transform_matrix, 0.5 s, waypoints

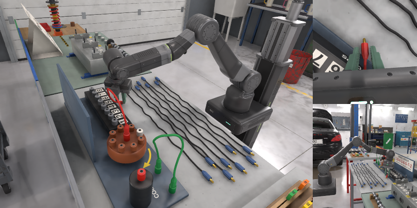R 691 -189 36, -16 -15 -98, -70 71 0, 23. Base. Camera 1021 575 590, -47 -68 -57, -84 53 6
matrix: -0.695 -0.701 -0.158 0.691 -0.684 0.713 -0.153 -0.189 0.220 0.001 -0.976 0.036; gripper: 0.023
base: 0.000 0.000 0.000

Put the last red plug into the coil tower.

matrix: -0.689 -0.708 -0.155 0.691 -0.691 0.707 -0.155 -0.190 0.219 0.001 -0.976 0.028
